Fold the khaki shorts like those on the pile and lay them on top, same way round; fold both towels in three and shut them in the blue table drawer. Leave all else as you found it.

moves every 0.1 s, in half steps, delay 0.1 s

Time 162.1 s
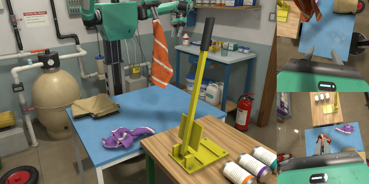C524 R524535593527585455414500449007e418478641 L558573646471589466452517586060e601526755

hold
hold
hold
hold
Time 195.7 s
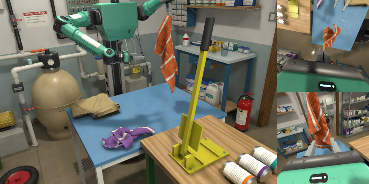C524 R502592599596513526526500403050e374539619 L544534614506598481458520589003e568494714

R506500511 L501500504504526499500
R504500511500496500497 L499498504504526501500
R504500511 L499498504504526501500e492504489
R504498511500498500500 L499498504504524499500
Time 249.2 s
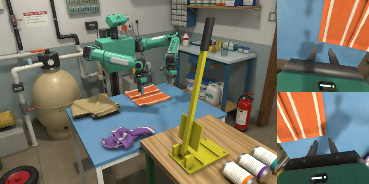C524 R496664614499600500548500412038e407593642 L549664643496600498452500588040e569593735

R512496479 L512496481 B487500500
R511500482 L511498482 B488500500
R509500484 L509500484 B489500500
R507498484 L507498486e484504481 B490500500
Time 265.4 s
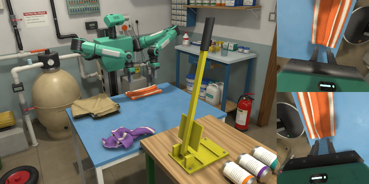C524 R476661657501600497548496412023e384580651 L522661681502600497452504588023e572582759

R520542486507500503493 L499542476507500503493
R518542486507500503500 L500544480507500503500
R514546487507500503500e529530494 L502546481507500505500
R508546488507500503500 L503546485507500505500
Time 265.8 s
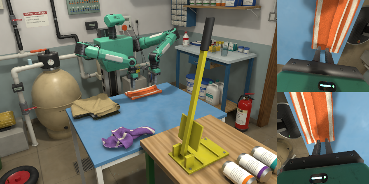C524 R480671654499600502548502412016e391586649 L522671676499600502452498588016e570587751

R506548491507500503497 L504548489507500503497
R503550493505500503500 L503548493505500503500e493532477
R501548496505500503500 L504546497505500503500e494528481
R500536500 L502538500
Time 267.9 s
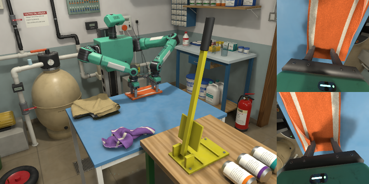C524 R480686655496600508548509413054e395596647 L521686676496600507452491587054e569597746

R496498509 L496498509
R496498509500500500508 L496498509500500500507
R494500509 L494498509
R494500509500500500503 L494498509500500500504
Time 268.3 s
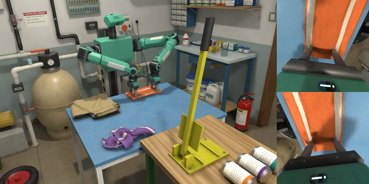C524 R479686657496600508548509413069e395596647 L521686678496600507452492587068e570596747

R495498507
R497498505 L497498505
hold
hold
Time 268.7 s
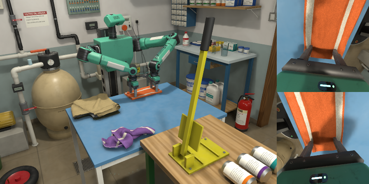C524 R478686658496600508548509413072e394595647 L520686679496600507452492587072e570596748

L498500502
Le494498493
hold
hold
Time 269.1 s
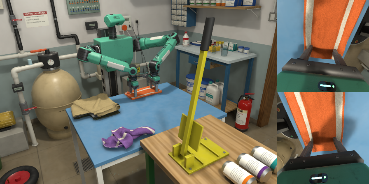C524 R478686658496600508548509413072e394595647 L520686679496600507452492587072e570595747

R497500505500500500504 L499500504500500500504
R497500505500500500511 L497498507500500500511
R495498507498500498500 L495498507
R495498507498500498507 L495498507500500500507
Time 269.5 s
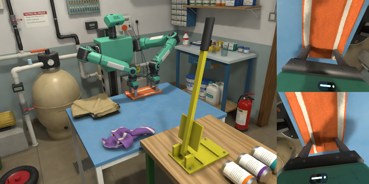C524 R478686659496600508548509413083e394595647 L519686680496600507452492587083e570595748

R494498509 L496500509
R495498507500500500507 L496498509498500498506
R496498509 L495498507
R496500509498500500503 L493498507500500500504
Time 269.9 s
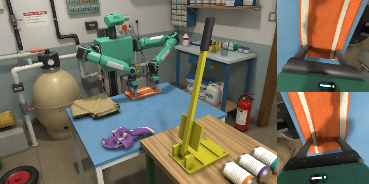C524 R477686660496600507548508412097e393594647 L519686682497600506452493588096e570595749

R495500507 L495500507500500500500
R497498505 L497500507
hold
hold
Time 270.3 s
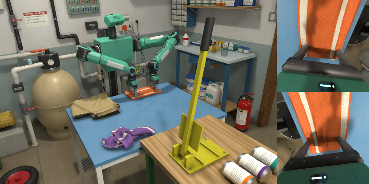C524 R477686661496600506548507412100e393594647 L518686682497600506452493588100e571595749

hold
R498486502500500498500 L498484500
R498470502500500498497 L498468502498500498497
R498452502498500498500 L498452502
R498442502496500499490e493466507 L498444500498500498492e498472513
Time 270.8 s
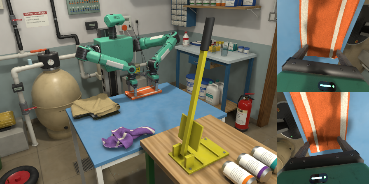C524 R477683661497600506548507412100e392593647 L518683682497600505452494588098e571593750

R502438498495500497500e492464510 L501438496496500499500e496466511
R503438493495500497493 L503438493495500497493
R504438491495500497500 L504438491495500497500
R504442491496500499497 L504440491495500497500
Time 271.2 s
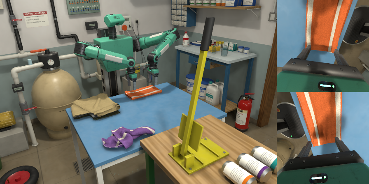C524 R477671660499600502548503412083e389585649 L518671682499600503452497588083e570586753

R503454493498500498500 L503454493
R503466495 L503466495498500498500
R501484496
R500494500 L498494500500500500497
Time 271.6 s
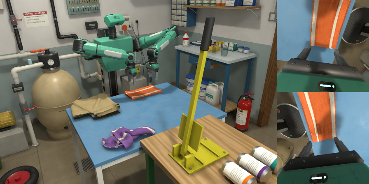C524 R478661659500600501548500412080e388581650 L520661680500600500452500588083e570582755

L498498502
hold
hold
hold
hold
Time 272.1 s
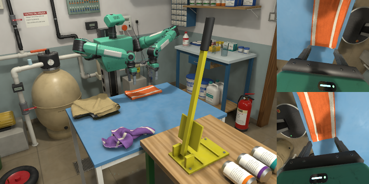C524 R478660658500600501548500412080e388581651 L520660680500600500452500588080e570582755

B502499499
B510497496
B520493491
R499502494500500500500 B531489486
B539485482
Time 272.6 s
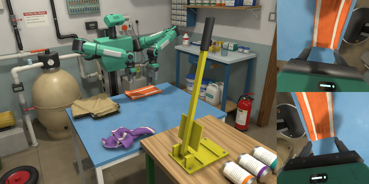C524 R477659655500600500547500412080e387581647 L519660675500600500453500588080e570582749

B546482479
B549481477
B551481476
B551481476
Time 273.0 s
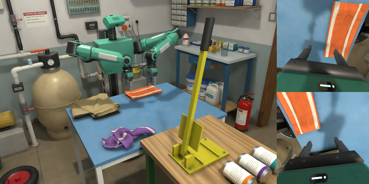C524 R470660627500600500540500409080e379581625 L513660645500600500460500591080e570582712

B548482477
B543483479
B536486483
B527490487
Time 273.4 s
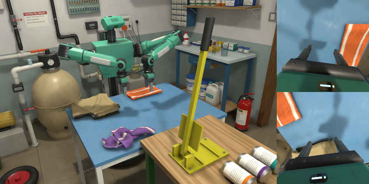C524 R463660606500600501535501406080e373581611 L507661621500600500465500594080e568582689

B516494492
B507497497
hold
R501498504
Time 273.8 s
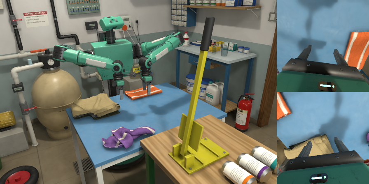C524 R459660596500600500533500405080e369580604 L504660611500600500468500595080e566582677

hold
hold
hold
hold
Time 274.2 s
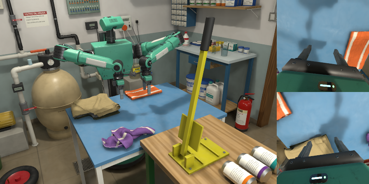C524 R460660597500600500533500405080e369581604 L504660611500600500467500595080e566582677

hold
R496502489493500497497 L501502485494504499497
R493506475487500497500 L503506467485506499500
R490510459480502494495 L504510450479510498496
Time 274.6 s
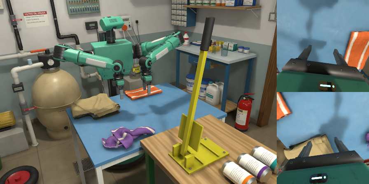C524 R459660596501600499533498406077e369581604 L504660610500600498468502595077e566582677

R488512451474502491490 L504512438473512497491
R487512447472500491500 L504512432471514498500e493512487
R487510446472500491495 L504512432471514498495
R487510446472502491500 L506512431471514498500
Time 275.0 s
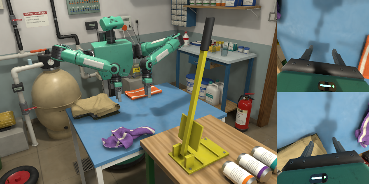C524 R457664584507598479531478408062e364581605 L505664595500598478478521595063e565586674

R485510448472502491495 L507512433469512498495
R487510447472502491500e490502500 L505510434469512496500e495520487
R487510446472502491495e492504500 L505510434471514496495e493520485
R487510446472500491500e491510498 L504510432471514498500e495524485
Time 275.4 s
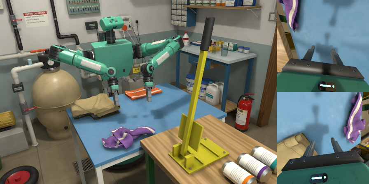C524 R455666572513591459528457414052e361581605 L507667580499591458488542590053e565590671

R487512447474500491495 L504512432471514498495e497530486
R485510448472502491500 L504510432469514498500e497532486
R485508448472502491495 L505510434469514498495
R488508449472502491500 L505508436469514496500
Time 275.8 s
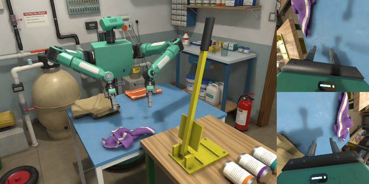C524 R452668562517581444525442423047e359583605 L507669567496581442496558581048e564594669

R488508449472500491495 L505508436471514496495
R485508448472500491500 L505508434471512498500
R486508452474502491500 L503508436471512498500
R488506462478502494500 L502508451477510499500
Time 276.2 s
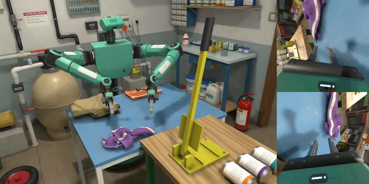C524 R449671549522565427519424438037e355592603 L509672550490565425506576565038e563605665

R492502473485500495500e501518496 L504504469484508499500
R496498489491500498500e504508497 L501498485490504500500
R500496500496500499497 L502498498496500501497
R500498502500500500497
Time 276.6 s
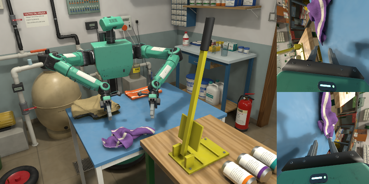C524 R448672544524557421517418445037e354594602 L509673544487558419509582557038e562610664

R500498502
hold
hold
hold
